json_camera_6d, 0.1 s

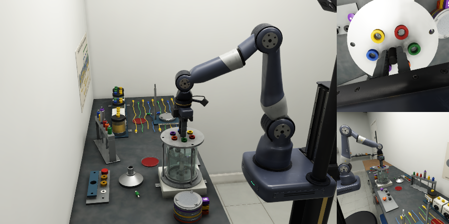R 58 85 1347, -2 92 39, 26 38 -88, 18. Base. Camera 1713, 0 -92 -39
{"arm": {"position": [0.058, 0.085, 1.347], "rotation": [0.964, -0.091, 0.249, 0.265, 0.383, -0.885], "gripper": 0.018}, "base": [0.000, 0.000, 0.000]}

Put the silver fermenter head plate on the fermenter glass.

{"arm": {"position": [0.057, 0.087, 1.347], "rotation": [0.964, -0.089, 0.250, 0.265, 0.384, -0.885], "gripper": 0.000}, "base": [0.000, 0.000, 0.000]}
